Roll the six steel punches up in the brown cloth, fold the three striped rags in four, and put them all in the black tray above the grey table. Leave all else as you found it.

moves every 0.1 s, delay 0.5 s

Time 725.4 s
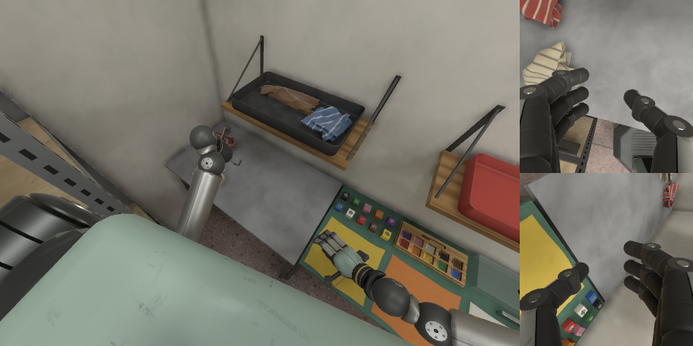C555 R553670292463565566461424553040t500470645i523528647m500528647r477528646e636582216 L467649370515590541590504457040t500530645i523472647m500472647r477472646e444639270 E523554

R499518500e500520500 L499518500e500520502
R499516499e501518500 L499516499e498520503
R499510499e501514499 L499510499e497516504
R499504499 L500504499e498508503
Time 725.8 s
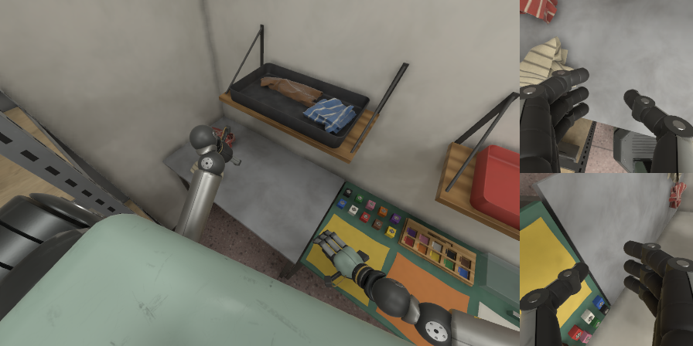C555 R553670292463565566461424553040t500470645i523528647m500528647r477528646e636582215 L467649370515590541590504457040t500530645i523472647m500472647r477472646e444639270 E523554

Le500501502
hold
hold
L499500500
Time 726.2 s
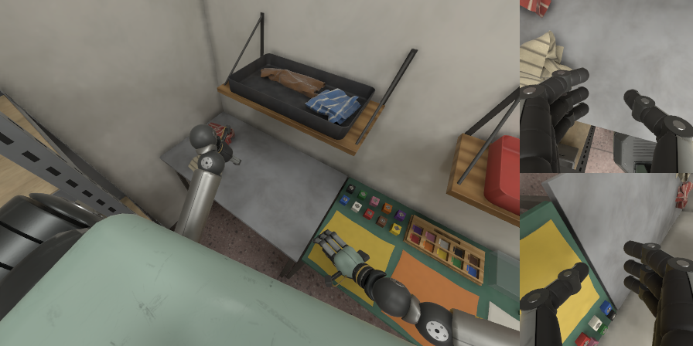C555 R553669292463565566461424553040t500470645i523528647m500528647r477528646e637581215 L467648370515590541590504457040t500530645i523472647m500472647r477472646e443639271 E523554

L497501500500501500500
L487506503499506503500
L476512507497512506500
L471515509496514507500
L471516509495515507500
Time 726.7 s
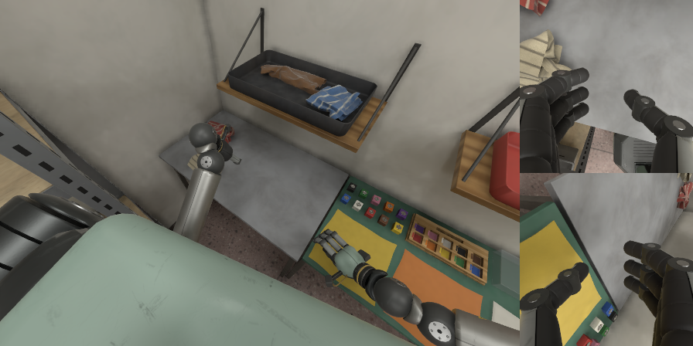C555 R553668292463565566461424553040t500470645i523528647m500528647r477528646e637580215 L467647370515590541590504457040t500530645i523472647m500472647r477472646e443638271 E523554

L471515509496515508500
L471515509496514508500
L471515508496514507500
L471515508496514507500
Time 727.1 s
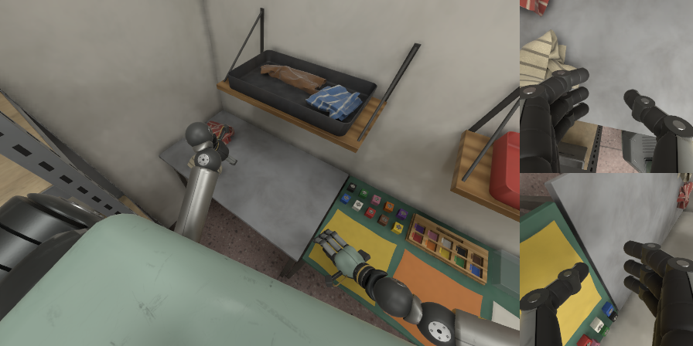C555 R553668292463565567461424553040t500470645i523528647m500528647r477528646e637580215 L460651372515592536584508446040t500530645i523472647m500472647r477472646e446637274 E523554

L472516507496514507500
L474516507496515506500
L475517506496515505500
L476518505496515504500
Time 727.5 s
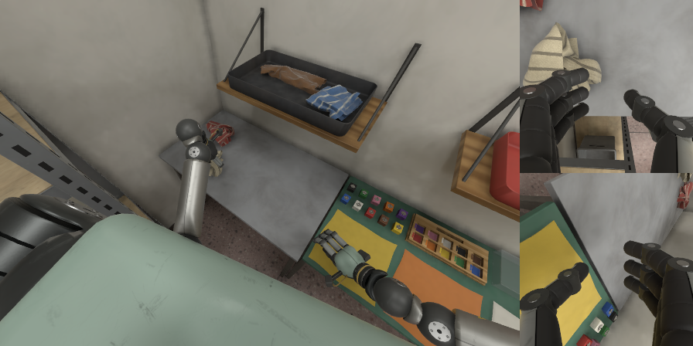C555 R553668292463565566461424553040t500470645i523528647m500528647r477528646e637580215 L447658376511596527568512428040t500530645i523472647m500472647r477472646e446636279 E523554

L477517505496516504500
L477517504496515504500
L476518504496515504500
L478517504497514504500
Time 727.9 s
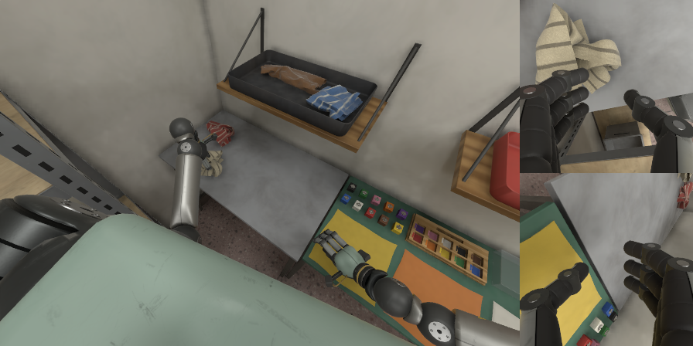C555 R553668292463565566461424553040t500470645i523528647m500528647r477528646e637580215 L436666379507598518549513414040t500530645i523472647m500472647r477472646e444634285 E523554

L487509502498509502500
L496502500
hold
hold
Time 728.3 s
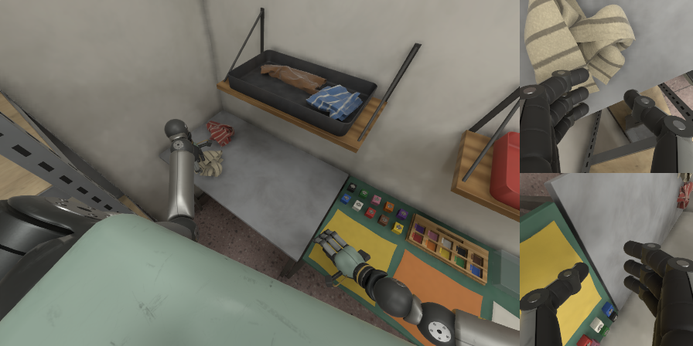C555 R553668292463565566461424553040t500470645i523528647m500528647r477528646e637580215 L425674381504599510527509404040t500530645i523472647m500472647r477472646e441632290 E523554

hold
hold
L501500499
hold
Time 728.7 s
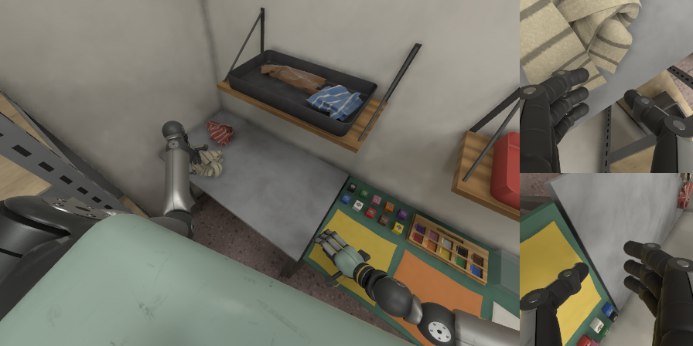C555 R553668292463565566461424553040t500470645i523528647m500528647r477528646e637580215 L421678382503600507515506401040t500530645i523472647m500472647r477472646e440631291 E523554

hold
hold
L498503504499499501500t500497500i500504500m500504500r500503500
L496507508497497501500t500495500i500505500m500505500r500505500
L495508510497497500500i500505500m500505500
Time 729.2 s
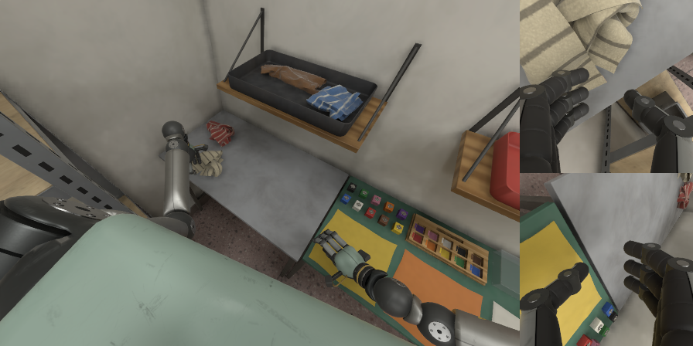C555 R553668292463565566461424553040t500470645i523528647m500528647r477528646e637580215 L421678382503600507516506401040t500530645i523472647m500472647r477472646e440632291 E523554

L496509511497497500500t500499500i500501500m500501500r500501500
L496508510497497501500t500495499i500503500m500503500r500502500
L496507509497497501500t500499500i500501500m500501500r500499500
L497508506497498500500t500496499i500502499m500502499r500502499
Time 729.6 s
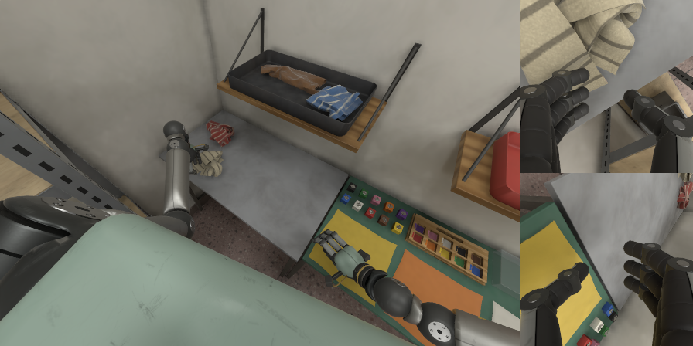C555 R553668292463565566461424553040t500470645i523528647m500528647r477528646e637580215 L420679384502600505518504402036t500528645i523475647m500474647r477474646e439630294 E523554

L498508504t500500501i500501500m500501500r500501500
L499507501t500498500i500501500m500501500
L500506500t500495499i500503500m500503500r500502500
L500504499t500501500i500499500m500499500r500501500
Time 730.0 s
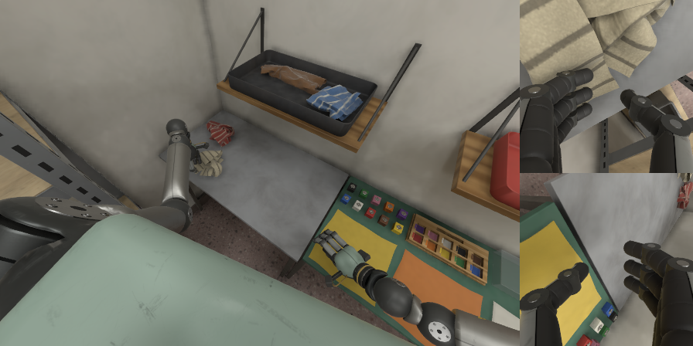C555 R553668292463565566461424553040t500470645i523528647m500528647r477528646e637580215 L419684389501600499522499402029t500524645i523478647m500478647r477477646e437626301 E523554

Lt500501500m500499500
hold
hold
L497499499501500501500
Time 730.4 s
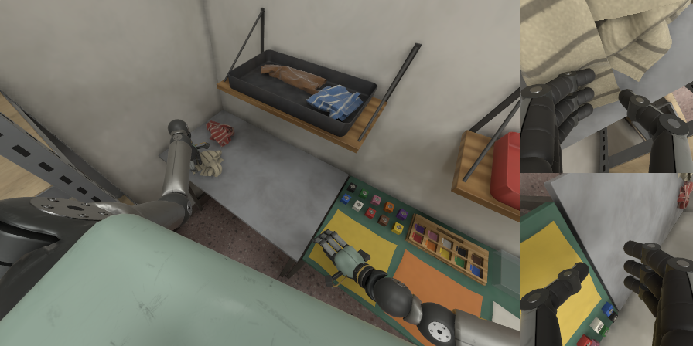C555 R553668292463565566461424553040t500470645i523528647m500528647r477528646e637580215 L418687390501600498523498403026t500522645i523479646m500479646r477478646e437625303 E523554

L494499500503500501500
L493500500504500501500
L495501500503500500500
L498503499502500500500
L499503499
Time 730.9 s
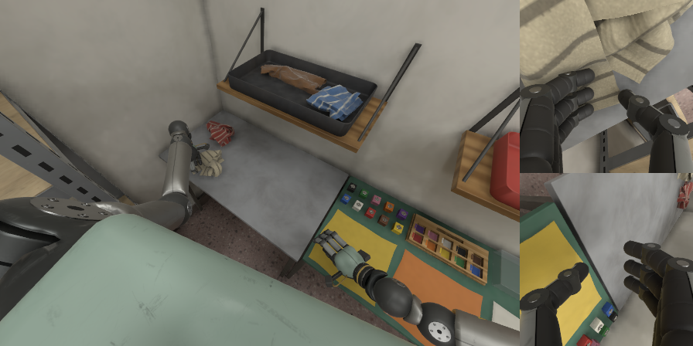C555 R553668292463565566461424553040t500470645i523528647m500528647r477528646e637580214 L418688390500600499523499403027t500523644i523478646m500478646r477478646e436625303 E523554

L500502499501500501500
hold
hold
hold
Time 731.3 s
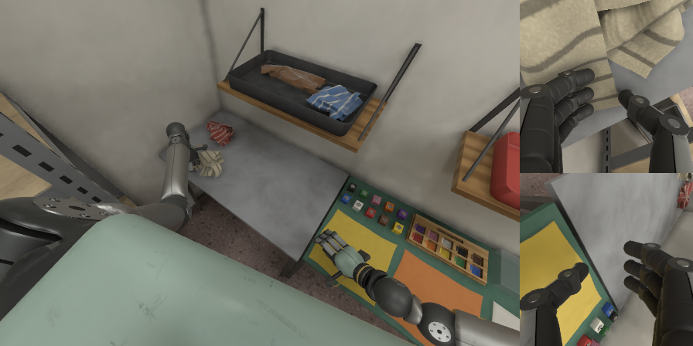C555 R553668292463565566461424553040t500470645i523528647m500528647r477528646e637580215 L416688390500600503523503403027t500523644i523478646m500478646r477478646e437626301 E523554

Lt500498500i500502500m500503500r500503500
L499500499501500500500t500496500i500504500m500505500r500504500
L499501499502500500500
L500501499502500500500t500496500i500504500m500505500r500504500
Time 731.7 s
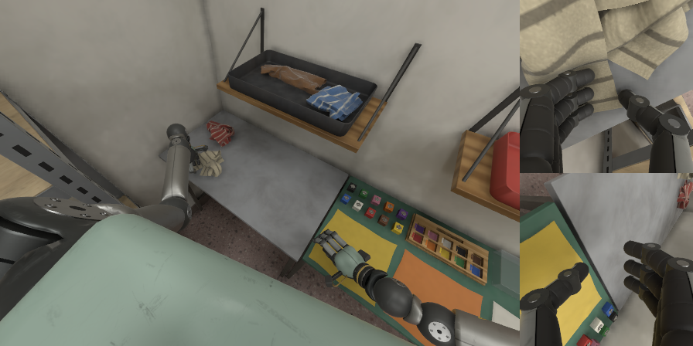C555 R553668292463565566461424553040t500470645i523528647m500528647r477528646e637580215 L415689390499600504523504403027t500523644i523478646m500478646r477478646e437627300 E523554

L500501499502500500500t500496500i500504500m500505500r500504500
L499501499502500501500i500504500m500505500r500504500
Lt500497500i500504500m500505500r500504500
L499501499501500500500t500497500i500504500m500505500r500504500
Li500504500m500505500r500504500
Lt500497501i500504500m500505500r500504500
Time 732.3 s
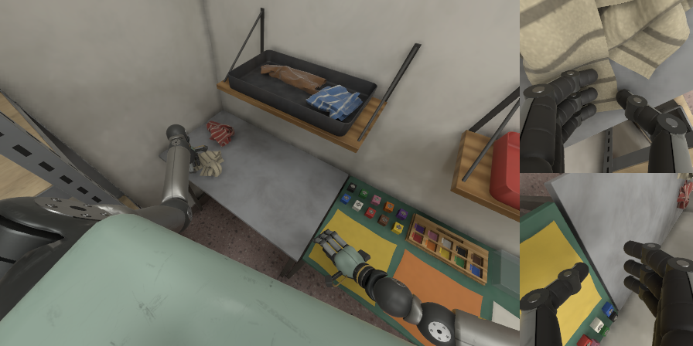C555 R553668292463565567461424553040t500470645i523528647m500528647r477528646e637580215 L415689390499600506523506403018t500519644i523482646m500483646r477483646e437628299 E523554

Lt500497501i500504500m500505500r500504500
Lt500497501i500504500m500505500r500504500
Lt500496500i500504500m500505500r500504500
Lt500495500i500504500m500505500r500504500
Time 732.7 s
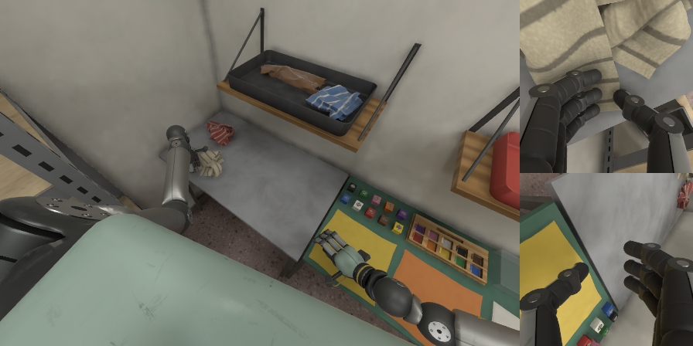C555 R553668292463565566461424553040t500470645i523528647m500528647r477528646e637580215 L415689390498600508523508403010t500516644i523487646m500489647r477487646e437628298 E523554

Lt500495500i500504500m500505500r500504500
Lt500495500i500504500r500505500
Lt500495500i500505500r500505500
L500502499t500494500i500505500r500505500
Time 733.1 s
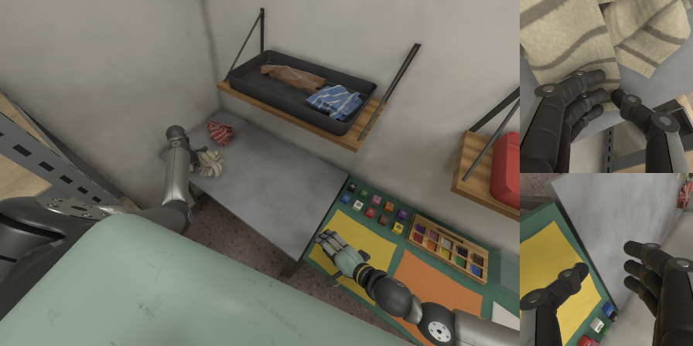C555 R553668292463565567461424553040t500470645i523528647m500528647r477528646e637580215 L415689390498600508523508403001t500514645i523491646m500495647r477492646e437628298 E523554

Lt500494499
Lt500493499
Lt500496498
Lt500491496i500503499m500508497r500503499
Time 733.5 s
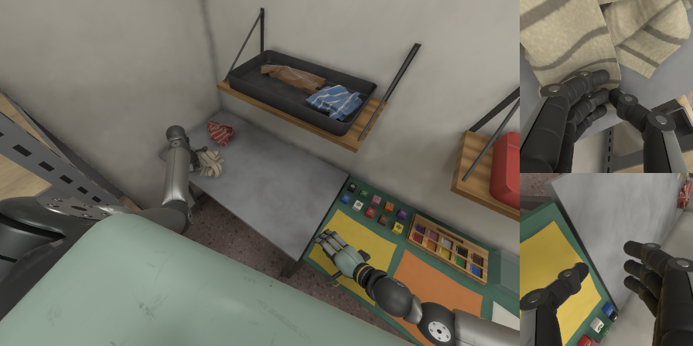C555 R553668292463565566461424553040t500470645i523528647m500528647r477528646e637580215 L415689390498600508523508403000t500510645i523495646m500497648r477496647e437628298 E523554

Lt500487493i500505497m500510495r500505497
L500500499i500504498
L500492499498500500500t500497497i500493500m500500498r500493500
L501485497497500499500t500512500i500482502m500490499r500479502
R500499499 L502482494498500499500t500515500i500478502m500486499r500475502
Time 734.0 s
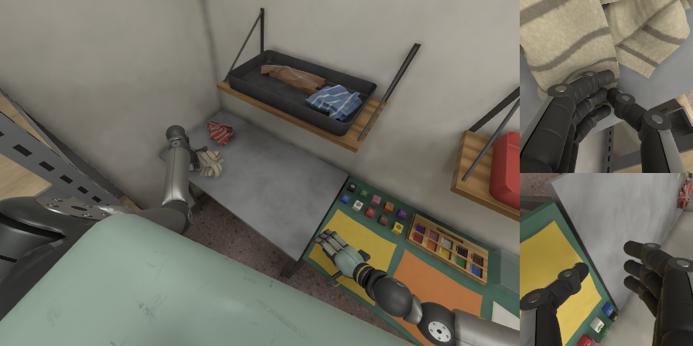C555 R553668292463565566461424553040t500470645i523528647m500528647r477528646e637580215 L415688390498600508523508403000t500508646i523500646m500495648r477501646e437628298 E523554

L504484490498500500500t500516501i500484501m500489499
L506485489t500512500i500488500m500489499r500488500
L505488490499500499500t500507500i500493500
L503494494r500497500
hold
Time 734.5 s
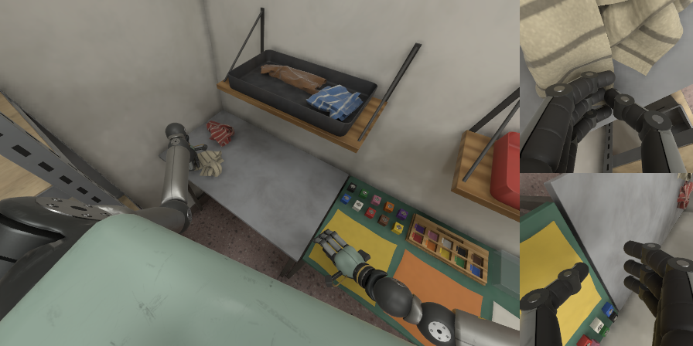C555 R553668292463565566461424553040t500470645i523528647m500528647r477528646e637580214 L416684389499600505523505403002t500510644i523493646m500490647r477493646e437628298 E523554

hold
hold
L497501503502506500500
L495503507505513500500
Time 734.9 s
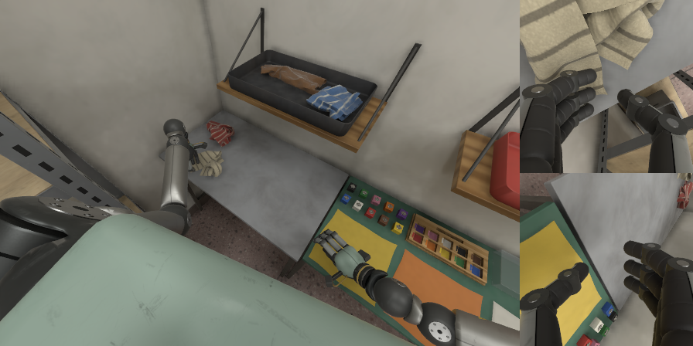C555 R553668292463565566461424553040t500470645i523528647m500528647r477528646e637580215 L418679385500600503523503403028t500523645i523479646m500478646r477477646e437629296 E523554

L495504508506515500500
L496504508506515499500
L495504509506516499500
L495504508505515500500
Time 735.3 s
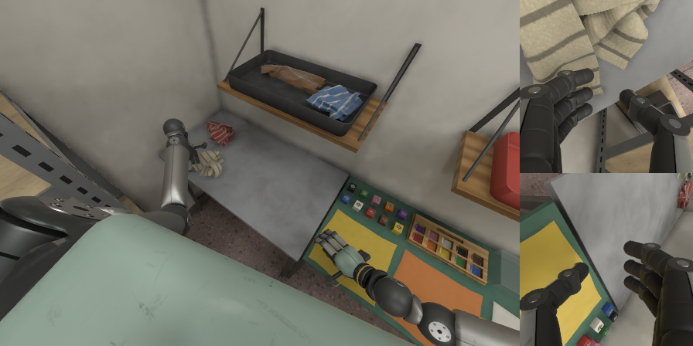C555 R553668292463565566461424553040t500470645i523528647m500528647r477528646e637580215 L418679386500600504519504402030t500524645i523477646m500477646r477477646e437629296 E523554

L496506506505513500500
L497508504505511500500
L498509502504509500500
L499509500503507501500
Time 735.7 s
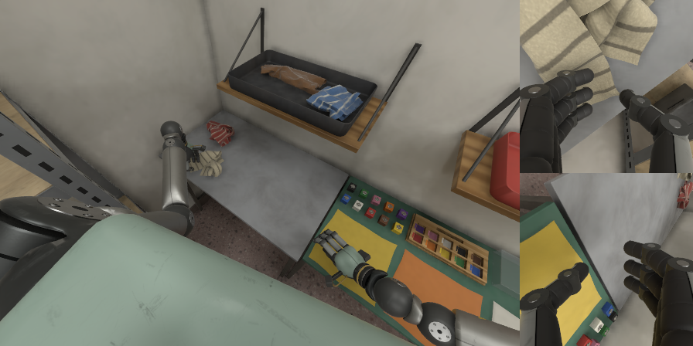C555 R553668292463565566461424553040t500470645i523528647m500528647r477528646e637580215 L415682390503599513496513401030t500524645i523477646m500477646r477477646e439629296 E523554

hold
L499501499501501500500
hold
L500499499
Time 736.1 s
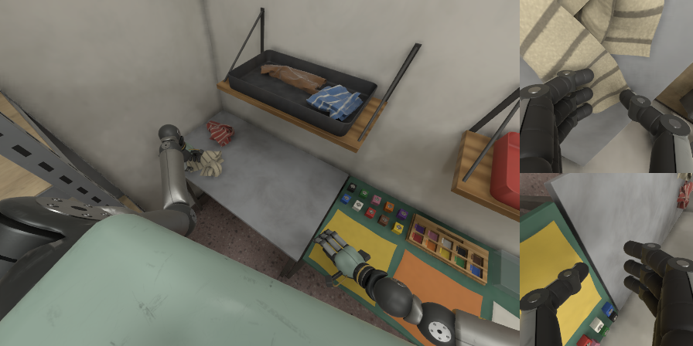C555 R553668292463565566461424553040t500470645i523528647m500528647r477528646e637580215 L414685393505598519479519404030t500524645i523477646m500477646r477477646e440629296 E523554

hold
L500501499499500500500
L499503500497500501500
L499503501496500501500
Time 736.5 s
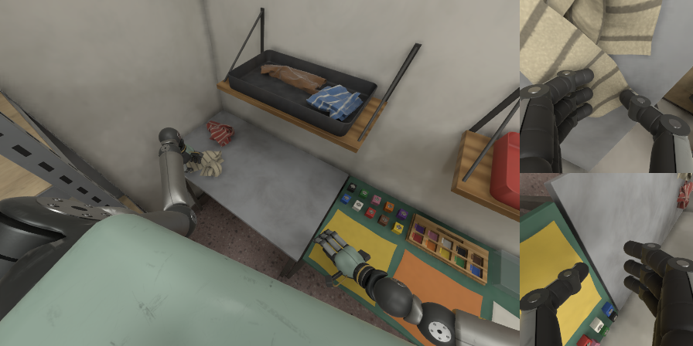C555 R553668292463565566461424553040t500470645i523528647m500528647r477528646e637580215 L414687393505598520475521405030t500524645i523477646m500477646r477477646e440630296 E523554

L499503500496500501500
L500502500495500501500
L500502500493500502500
L501502501492500502500t500502501
L500502500493500502500
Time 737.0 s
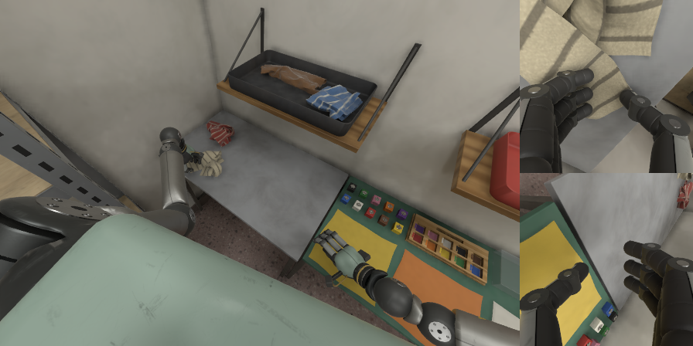C555 R553668292463565566461424553040t500470645i523528647m500528647r477528646e637580215 L414688393505599516475517405030t500524645i523477646m500477646r477477646e439628298 E523554

hold
L499501499499500500500t500502501
hold
Lt500502501
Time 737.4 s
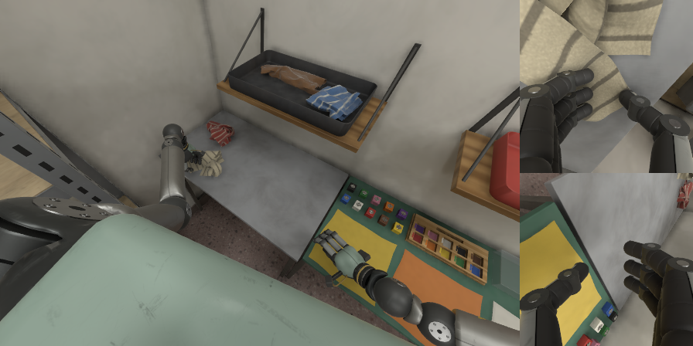C555 R553668292463565566461424553040t500470645i523528647m500528647r477528646e637580215 L414689393502600506475507403029t500523644i523477646m500477646r477477646e435625302 E523554

Lt500500501i500501500m500501500r500501500
L500501499502500500500t500496500i500504500m500505500r500504500
L500501498503500499500t500495500
L500502498503500499500t500495500i500504500m500505500
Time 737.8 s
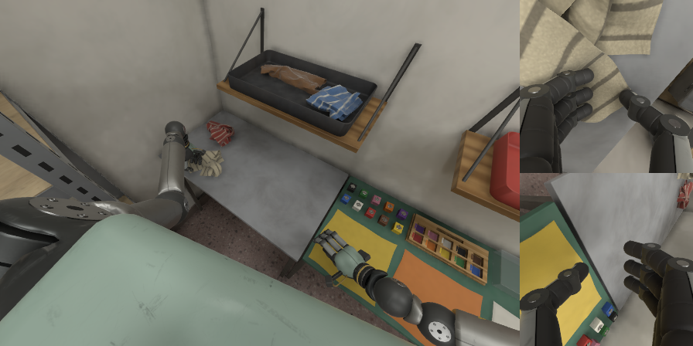C555 R553668292463565566461424553040t500470645i523528647m500528647r477528646e637580215 L414689393501600503475503403029t500524645i523477646m500477646r477477646e434624304 E523554

Lt500495500i500504500m500505500r500504500
L500502499502500499500t500496500i500504500m500505500
Lt500496500i500504500m500505500r500504500
Lt500496500i500504500m500505500r500504500
L500501499i500504500m500505500r500504500
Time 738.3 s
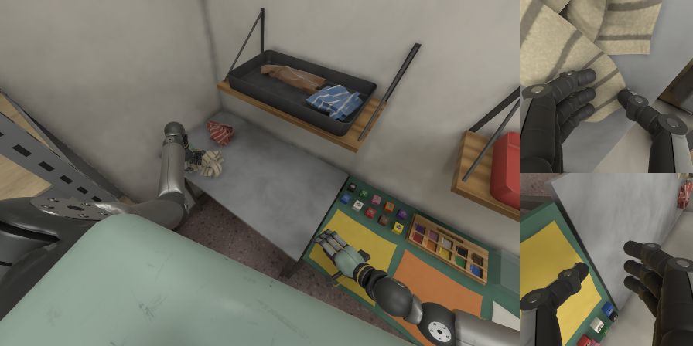C555 R553668292463565567461424553040t500470645i523528647m500528647r477528646e637580215 L414689393502600505475506403021t500520645i523481646m500481646r477480646e435625303 E523554

Lt500497501i500504500m500505500r500504500
Lt500497501i500505500m500505500r500504500
Lt500497501i500505500m500505500r500504500
Lt500496500i500505500m500505500r500504500
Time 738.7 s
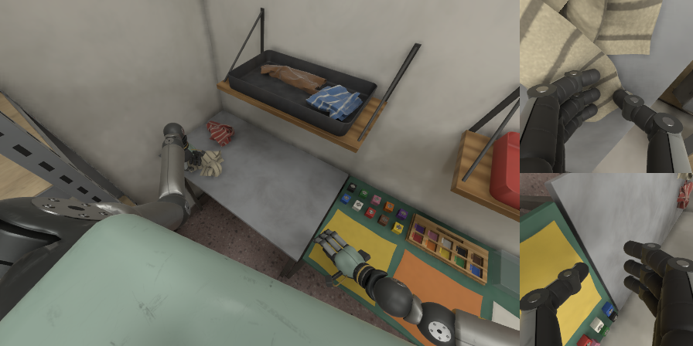C555 R553668292463565566461424553040t500470645i523528647m500528647r477528646e637580215 L414689393502600507475507403011t500515644i523485646m500487647r477484646e436626302 E523554

Lt500496500i500505500m500505500r500504500
Lt500496500i500505500m500505500r500504500
Li500505500m500506499r500504500
Lt500496500i500505500r500504500
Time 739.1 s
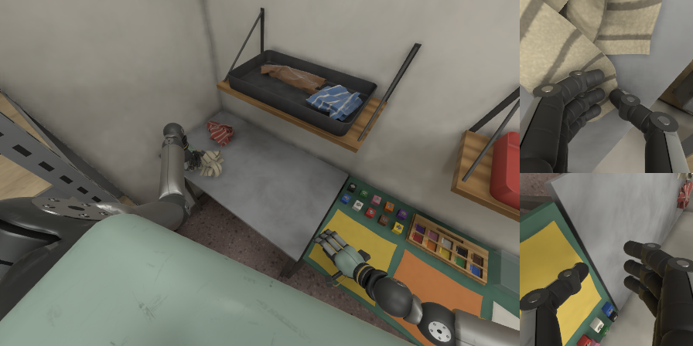C555 R553668292463565566461424553040t500470645i523528647m500528647r477528646e637580215 L414689393502600507475507403002t500511644i523490647m500492647r477489646e436626302 E523554

Lt500495500i500505500m500505499r500504500
Lr500504501
Lt500494499r500504500
Lt500496498i500502499r500501499
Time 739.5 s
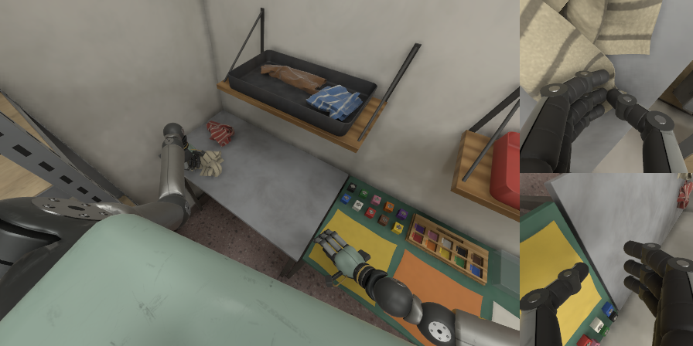C555 R553668292463565566461424553040t500470645i523528647m500528647r477528646e637580215 L414689393502600507475507403000t500509645i523495647m500495648r477493646e436626302 E523554

Lt500491496i500505498m500509496r500503498
Lt500487494i500507497m500512495r500504498
Lt500485493i500507497m500513495r500505498
L500502499
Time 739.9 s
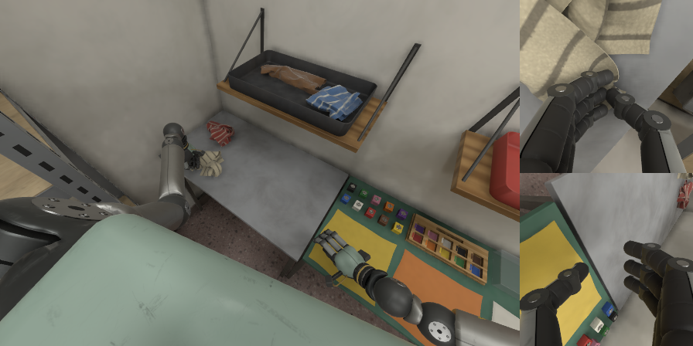C555 R553668292463565567461424553040t500470645i523528647m500528647r477528646e637580215 L414688393502600507475507403000t500508646i523499647m500494649r477497647e436626302 E523554

hold
hold
hold
L500500499
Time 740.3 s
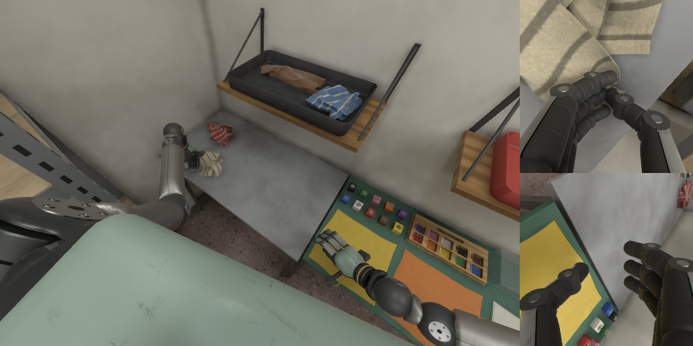C555 R553668292463565566461424553040t500470645i523528647m500528647r477528646e637580215 L414688393502600507475507403000t500506645i523504645m500494649r477501645e436626302 E523554

L500497499501500500500
L500495499
L501492498501500500500m500514494
L502488496502500500500
L503487494502500499500
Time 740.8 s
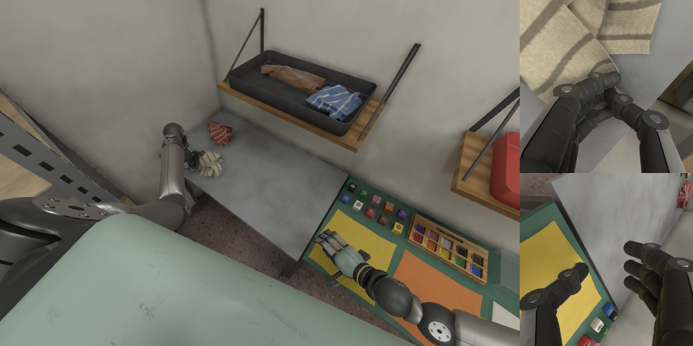C555 R553668292463565566461424553040t500470645i523528647m500528647r477528646e637580215 L414688393502600507475507403000t500505645i523506644m500493649r477503644e436626302 E523554

L503486494502500499500
L504487495t500501500i500491503m500505497r500493503
L502492497501500500500i500490503m500503497
L500497498t500502500m500503497
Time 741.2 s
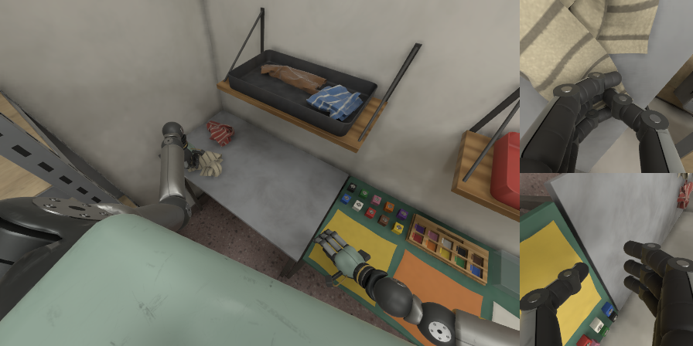C555 R553668292463565566461424553040t500470645i523528647m500528647r477528646e637580214 L414685392502600509475509404000t500504645i523506644m500493650r477503644e437627300 E523554

L500499499i500495501
Lt500499499i500498500r500499500
Lt500497499m500504499
Li500501499m500504498r500501499
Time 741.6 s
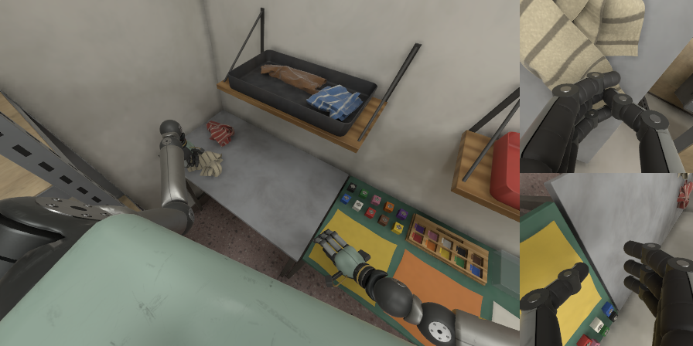C555 R553668292463565566461424553040t500470645i523528647m500528647r477528646e637580215 L416680391503599511475512404000t500506645i523501646m500493649r477499646e439629297 E523554

hold
Lt500497499m500504498
hold
hold
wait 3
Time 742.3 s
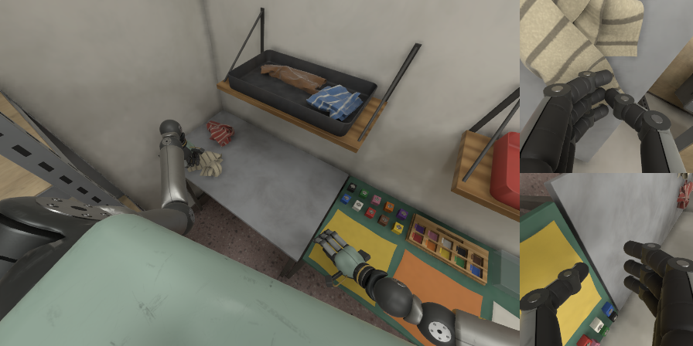C555 R553668292463565566461424553040t500470645i523528647m500528647r477528646e637580215 L416680390503599511475512404000t500506644i523497646m500492648r477497646e439629297 E523554

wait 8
Lt500498498
hold
hold
L497500497500501500500
L495502496501502500500t500502500i500496501m500499499r500496501
L494502495501503500500t500515501i500484502m500489500r500484502
L495502495t500524501i500475501m500476500r500475501
L495502495500502499500t500524501i500479500m500480500r500480500
L495503495500503499500t500519499i500484499m500483499r500485499
L495502496500503500500t500511499i500489499m500491499r500489499
L494502495500502500500i500493500r500492500
L494502495501502500500
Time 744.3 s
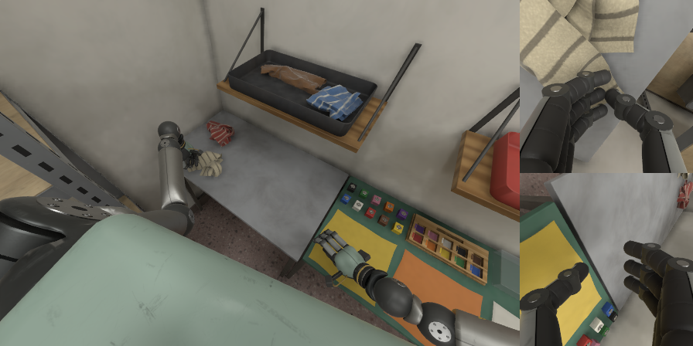C555 R553668292463565566461424553040t500470645i523528647m500528647r477528646e637580215 L414681389503599512472512405007t500512645i523490647m500488647r477490647e439629296 E523554

L495502495501502500500t500501500
L495502495500502500500
L494502495500503500500m500501500
L495503496
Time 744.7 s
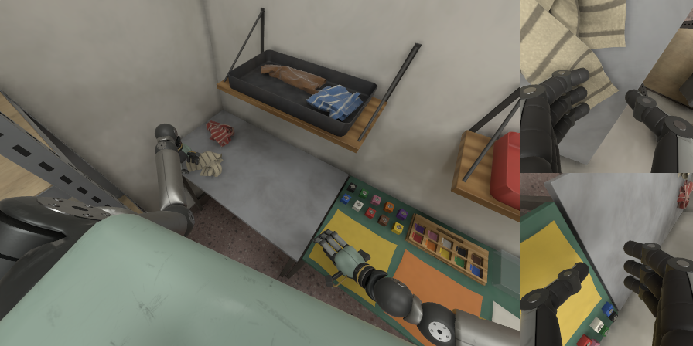C555 R553668292463565566461424553040t500470645i523528647m500528647r477528646e637580215 L412683387504599512469513406048t500533645i523470646m500468647r477470646e438630295 E523554

L496504497500502500500
L498505498
L499505499499500500500
L499505499
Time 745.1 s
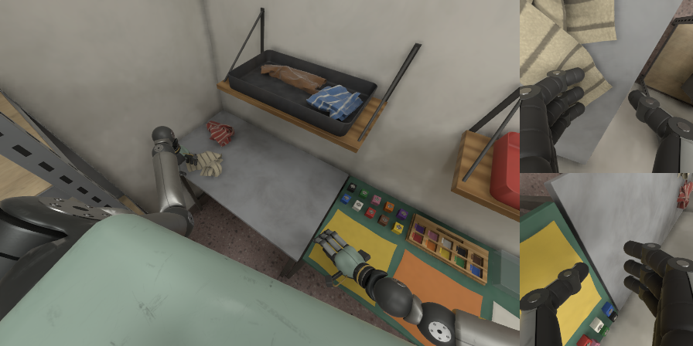C555 R553668292463565566461424553040t500470645i523528647m500528647r477528646e637580215 L409684386505599512466513407051t500535645i523467647m500466647r477467647e438630294 E523554

L500505499499500501500
L500505499
L500504499499500501500
L500503499
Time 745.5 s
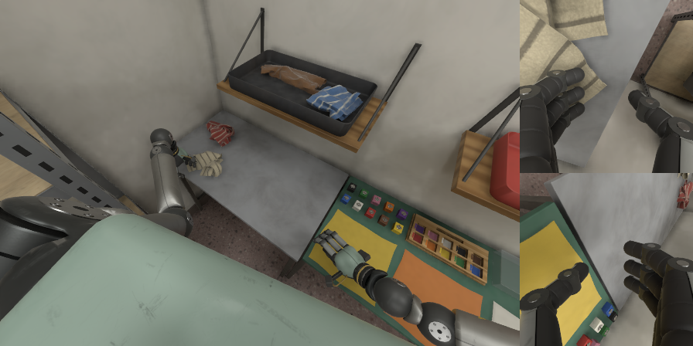C555 R553668292463565566461424553040t500470645i523528647m500528647r477528646e637580215 L408686385505599512463513408050t500535645i523467647m500467647r477467647e438630294 E523554

L500503499
hold
hold
L499502498502500498500t500497500i500504500m500504500r500504500
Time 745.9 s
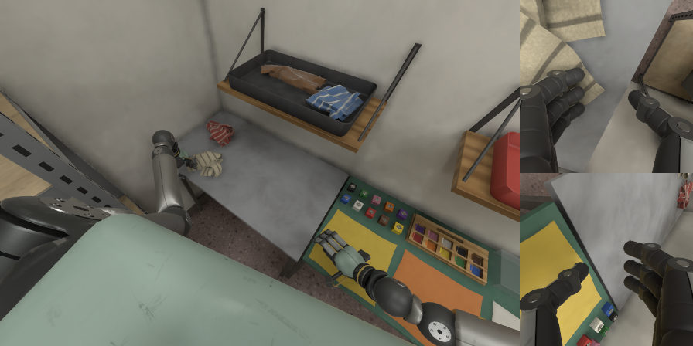C555 R553668292463565566461424553040t500470645i523528647m500528647r477528646e637580215 L408689385504599510463511408050t500535645i523467647m500467647r477467647e437630294 E523554

L498503496505500497500t500494500i500507500m500507500r500507500
L498503494506500497500t500490500i500510500m500510500r500511500
L498503493506500498500t500489500i500511500m500512500r500512500
L499503493506500497500t500490500i500505500m500505500r500505500
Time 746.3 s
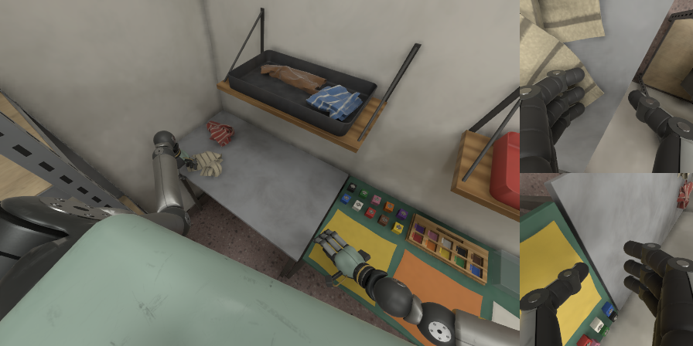C555 R553668292463565567461424553040t500470645i523528647m500528647r477528646e637580215 L408690385504599510463511408050t500535645i523467647m500467647r477467647e436630294 E523554

L498503493506500497500t500496500i500505500m500506500r500505500
L498503494506500497500t500501500i500501500m500501500r500501500
L498503493506500497500t500497499i500503499m500504499r500504499
L498503494506500497500t500492498i500505499m500506499r500506499
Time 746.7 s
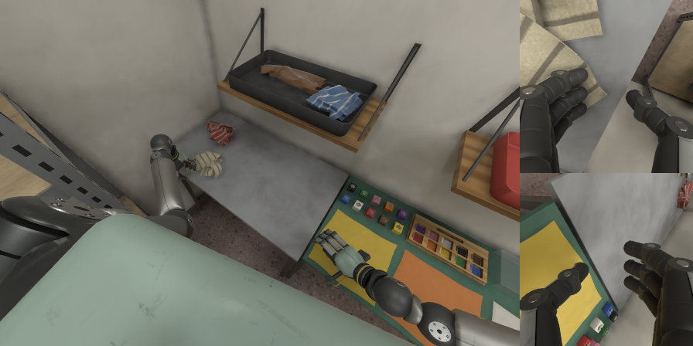C555 R553668292463565566461424553040t500470645i523528647m500528647r477528646e637580215 L407690384507598518464519409038t500529645i523474647m500474647r477473647e441632291 E523554

L498502493506500497500t500499500i500502500m500502500r500502500
L498502493507500498500
L497502492507500498500t500497499i500502499m500503499r500502499
L497502491506500497500t500500501i500501500m500501500r500501500
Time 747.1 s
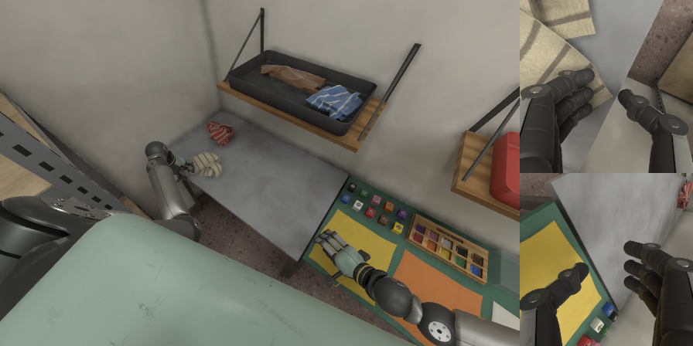C555 R553668292463565566461424553040t500470645i523528647m500528647r477528646e637580215 L406690382511595527465530411028t500524645i523478647m500478647r477477647e447633289 E523554

L497502491506500497500t500499500i500502500m500502500r500502500
Lt500496499i500503499m500503499r500503499
L500501497t500501501i500501500m500501500r500501500
L500501499500500500500
